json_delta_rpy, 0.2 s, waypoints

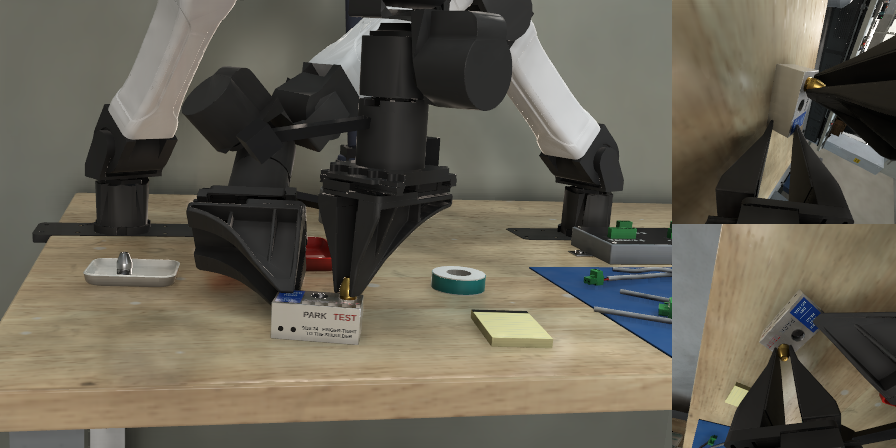R 450 -106 45, 0 0 -100, -80 -59 -1, 13. L 419 -150 25, 82 -21 -53, 51 -16 85, 25. Camera 1105 -252 226, -96 20 -20, 19 98 5

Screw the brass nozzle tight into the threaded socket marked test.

{"right": {"position": {"x": 0.0, "y": 0.0, "z": 0.1}, "rotation": {"roll": 0.2, "pitch": 0.0, "yaw": -22.2}, "grip": 0.14}, "left": {"position": {"x": -0.2, "y": -0.2, "z": 0.0}, "rotation": {"roll": 0.0, "pitch": 0.0, "yaw": -0.1}, "grip": 0.32}}
